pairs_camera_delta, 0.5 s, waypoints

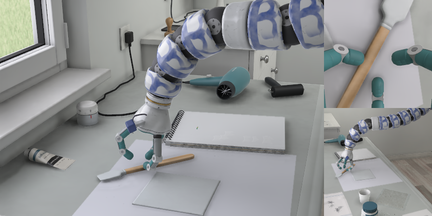R -50 128 1218, -26 90 35, -43 -43 79, 41, tips 0 -29 133, 25 14 133, -25 14 133. Camera 1300, -2 -94 -34

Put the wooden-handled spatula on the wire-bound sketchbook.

position x=+1 y=+15 z=+4 rotation rx=-0.2 ry=+0.0 rz=-0.2 grip=+1 index index_x=+0 index_y=+1 index_z=+1 middle middle_x=+0 middle_y=+1 middle_z=+1
